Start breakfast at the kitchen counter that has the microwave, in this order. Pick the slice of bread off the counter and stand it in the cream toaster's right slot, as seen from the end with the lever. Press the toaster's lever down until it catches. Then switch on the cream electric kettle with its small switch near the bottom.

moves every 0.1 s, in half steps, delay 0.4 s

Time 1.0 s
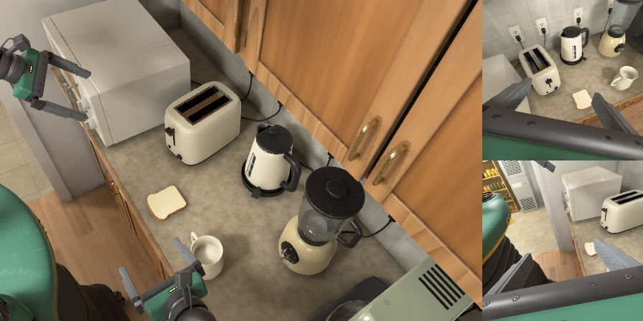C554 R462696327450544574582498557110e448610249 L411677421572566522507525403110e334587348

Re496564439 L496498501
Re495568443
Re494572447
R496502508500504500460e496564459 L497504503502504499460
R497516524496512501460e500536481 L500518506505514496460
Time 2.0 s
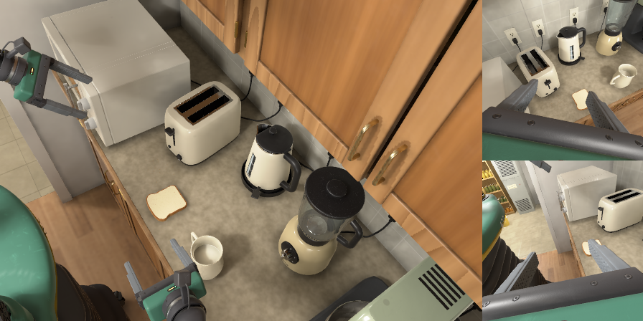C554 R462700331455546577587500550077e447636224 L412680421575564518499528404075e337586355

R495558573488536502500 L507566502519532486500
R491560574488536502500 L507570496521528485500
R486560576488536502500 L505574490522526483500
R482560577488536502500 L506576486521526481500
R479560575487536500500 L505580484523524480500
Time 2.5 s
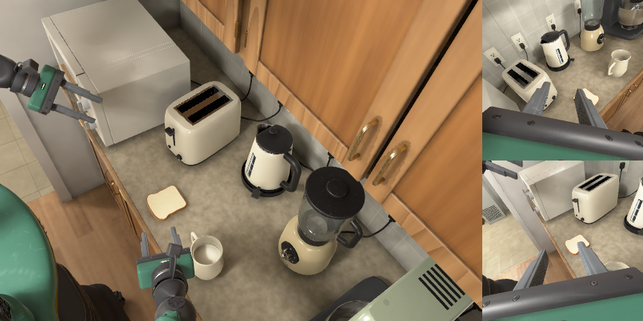C554 R462715350478553582597506522054e456637232 L414697424584555503475542413047e350591384

R474560573487536500500 L506584479525522480500
R471558568487536500500e559550628 L504584474525520478500
R467556563488536502500e546550643 L505586469526518477500
R466552559488536502500e532556645 L504588465526514477500
R464552553487536500500e519568641 L505590461528512477500
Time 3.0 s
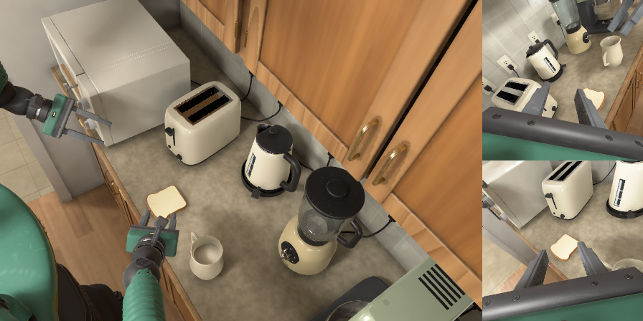C554 R458731371503560580599509490054e473646254 L417718420591541493466564431047e358613414

R464550547485536500500 L505590456529510478500
R466548540486536502500 L505588455529508478500
R469544535488536502500 L504590453531508478500
R470540532488534502500 L505592448531506480500
R473540529488534502500 L506592446532504482500e502636480
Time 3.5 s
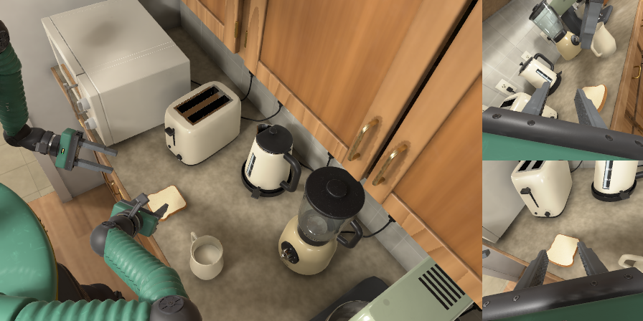C554 R450745387525568569591508458054e480662289 L419742411597523488474585453047e360650432

R477536526488534502500 L506590446533502484500e503630468
R479534521488534502500 L506588444535502483500e498624459
R482530516490532501500 L505582448531500486500e494610454
R485524513492528500500 L503564457524500490500e495584458
R488516510494520500500 L501540470517500493500e496552468
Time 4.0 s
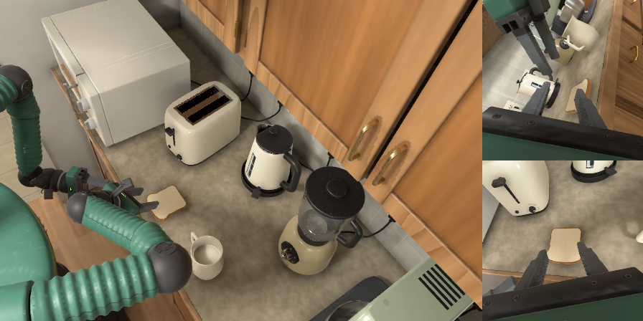C554 R443757397544576548571504429054e471677316 L421769398599505487493598484047e360687430

L500518485e499524484
R499500498500502500500 L500504494
hold
hold
hold
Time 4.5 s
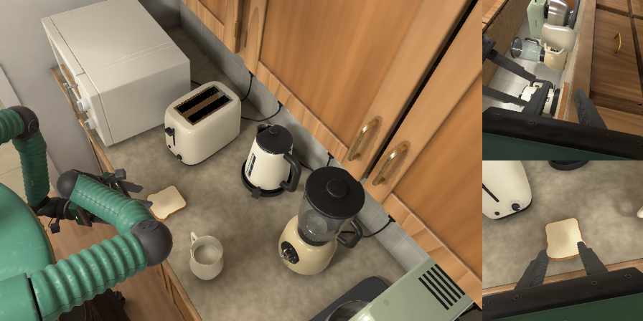C554 R440763400551579535557499418054e462684328 L422782390599499487501600500047e358707420

hold
R499494496
R499492496 L499496496
hold
hold
L499496498
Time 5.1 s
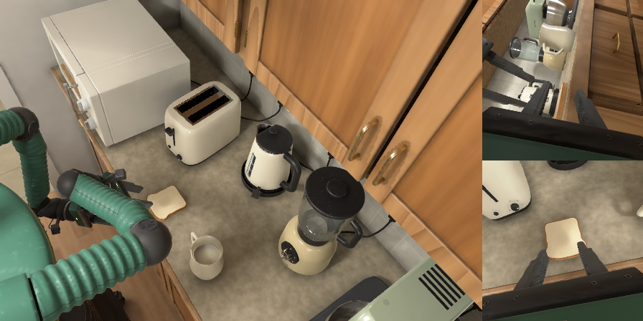C554 R440763400551579535557500418054e462684328 L422782390599500487500600500047e359707420

hold
R501498497
R515504508501500502500
R534514521499500503500
R557524535499500503500
R572532545497500505500
R582536550498500507500
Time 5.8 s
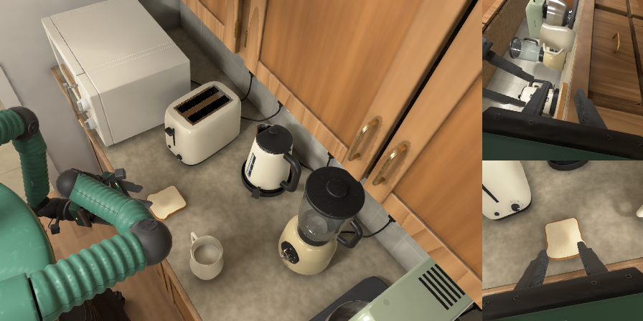C554 R441763401551579535557500418054e462684328 L421781390599500487500600500047e359707421

R583536552
R576536548499500504500
R562538539499500504500
R542538527
R523540514
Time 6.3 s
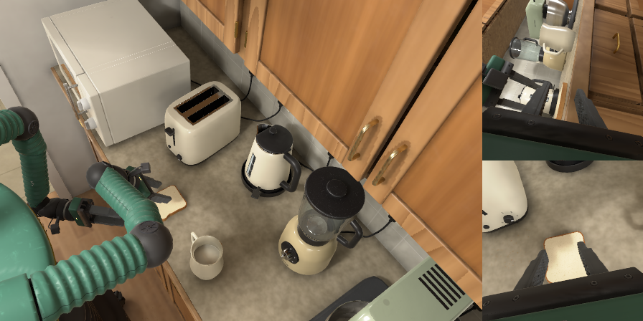C554 R457771412548581532557500418054e462685328 L422782390599500487500600500047e359707421

R502532499501498502500
R485520486
R465508473499500503500
R449502463499500503500
R441498458499500503500
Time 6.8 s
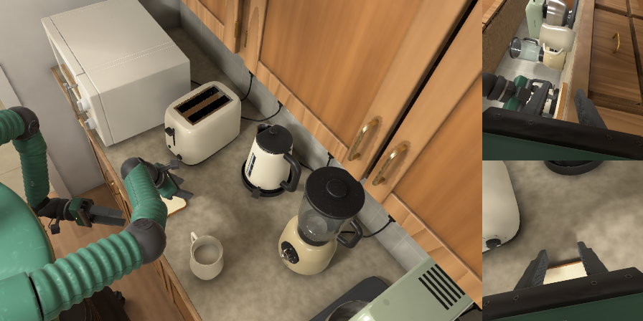C554 R470782420546583531556500417054e457690331 L422782390599500487500600500047e359707421

R440498456497500505500e508510485
R446498460
R456498466497500503500
R475482480
R501462496498500501490
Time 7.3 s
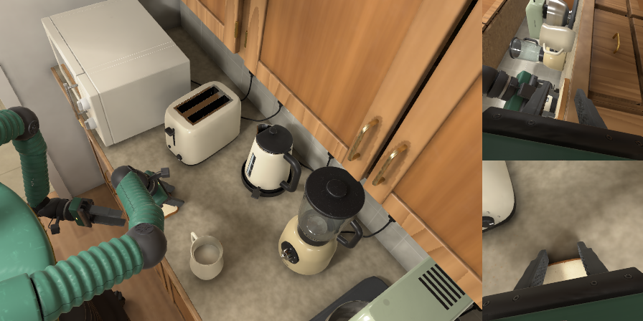C554 R458784412544584531557501418054e459691327 L422782390599500487500600500047e359707421

R526452504500500500460
R547454502502498499460
R569460500503494497460
R590468493503494495500
R602472491505494494500
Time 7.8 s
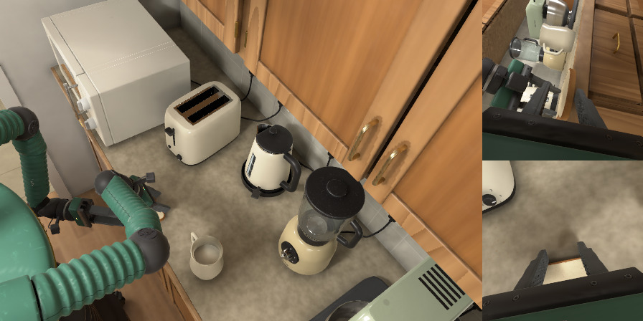C554 R453778408543586530557500418040e462689326 L421781390599500487500600500047e359707421

R604474491505492494500
R602474491505492494500
R602472491506492494500
R602472491506492494500 L507500496
R602472491505492494500 L519504494
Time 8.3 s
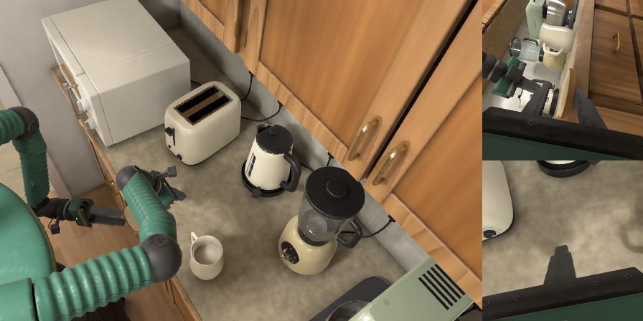C554 R473771407544583534561500421000e470681316 L422782390599500487500600500047e359707421

R600474490505492494500 L527506492e501506496
R600474490506492494500 L527506494e489508499
R581478492505494496500 L525506492e487508498
R559482494503496497500 L521506493e491506497
R532488496503498497500 L513502496501500502500e495504497
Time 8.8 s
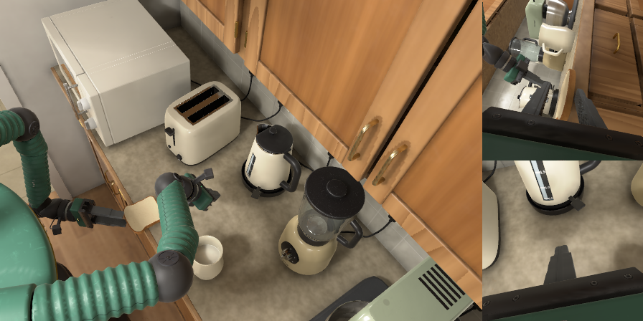C554 R500765406545580540567500425000e475676307 L424782389599500487500600500047e359708420

R510494497
hold
hold
hold
L499498498
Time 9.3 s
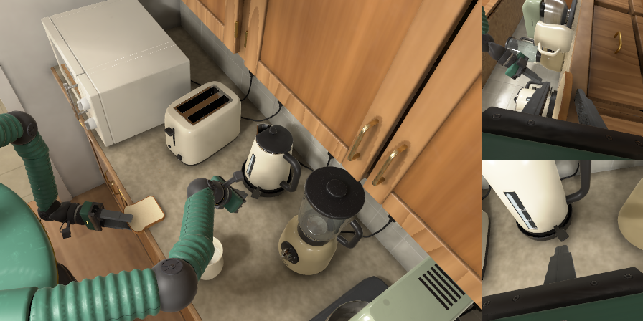C554 R517761405546577545570501428000e476674304 L430784388599500487500600500047e357709419

hold
hold
R497498497
hold
hold
R497496499
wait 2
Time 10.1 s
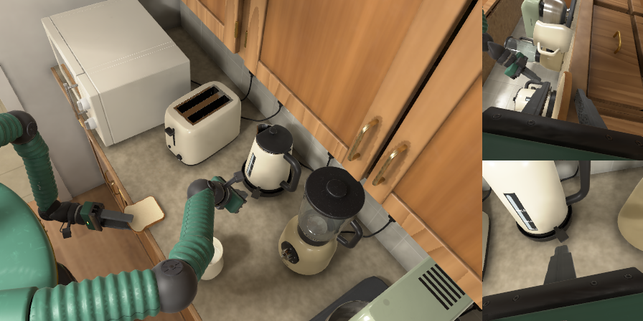C554 R516761405546577545570501428000e476675304 L430784388599500487500600500047e357709419

L496496501501500497500
L494498502501500497461
L496498501
hold
hold
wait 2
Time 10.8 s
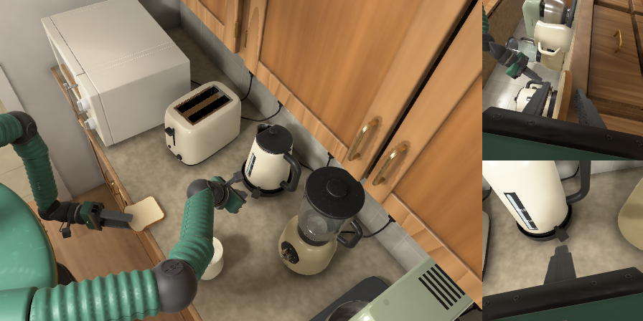C554 R516761405546577545570501428000e476675304 L429784389599499487501600500031e356710419

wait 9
L501472502492494500500
L504444507482488503500
L512420519476488505500
L520406531472492504500e504416547
L528400542470496505500
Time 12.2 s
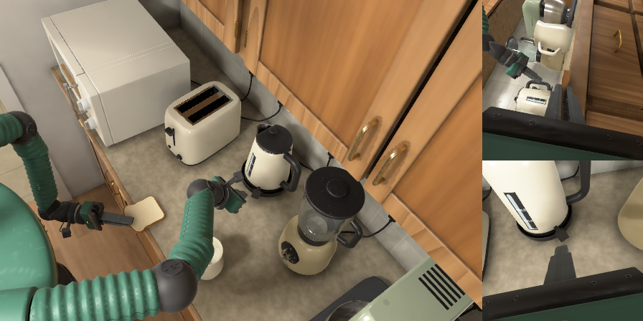C554 R516761405546577545570501428000e476675304 L429784389599500488500600500007e356709420

L531402545470498505500
L533402544472498504500
L533402544472498504500
L533402544470498505500
L531404547470496505500
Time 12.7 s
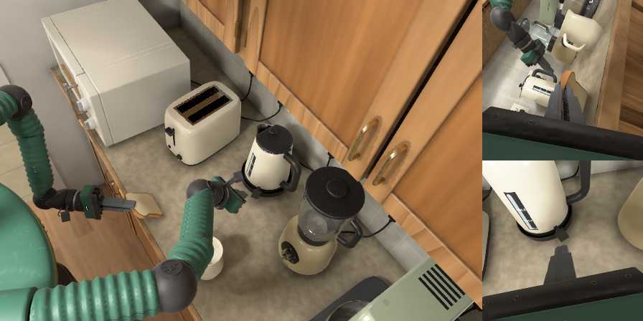C554 R516761405546577545570501428000e476675304 L435760398600504496495596473006e356686431

L534406550471492507500
L537408553469490508500
L538414555466488506500
L536422556466486506500
L536430556469482508500
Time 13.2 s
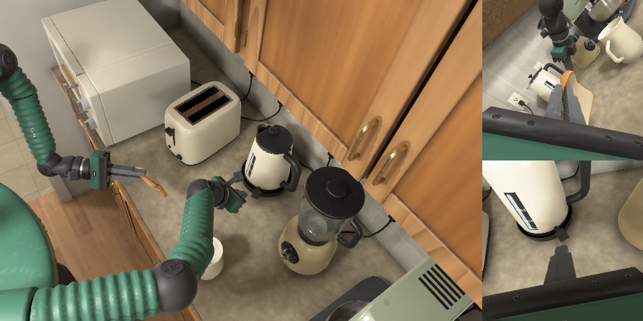C554 R516761405546577545570501428000e476675303 L444736411599510498491585448006e354657435

L536438556469480508500
L536448556471478507500
L534454556471478507500
L533462553471476509500
L531468553474474510500
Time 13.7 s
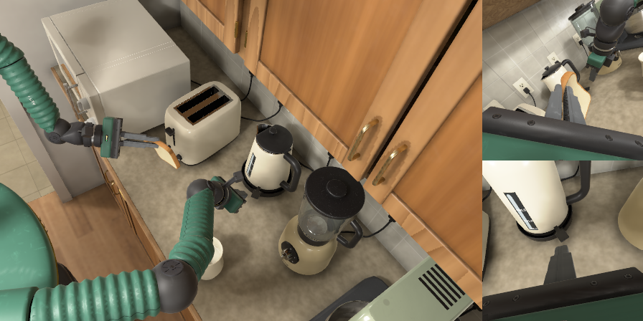C554 R516761405546577545570501428000e476675303 L453718425598517506493567426006e352635430

L531476551474474510500
L530482549476472510500
L528488550476472510500
L527492548476472512500
L525498547478470511500e560472458
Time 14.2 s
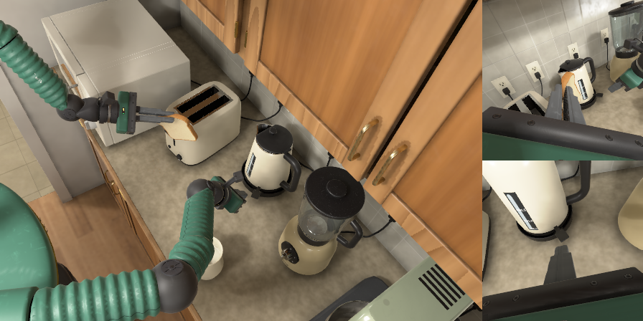C554 R516761405546577545570501428000e476675303 L463709440594528521506546411006e354624424

L524502545478470511500e593460429
L526500544478470511500e610462407
L526496544478470511500e602476410
L526496544479468513500e584496426
L525496547479468513500e566510448
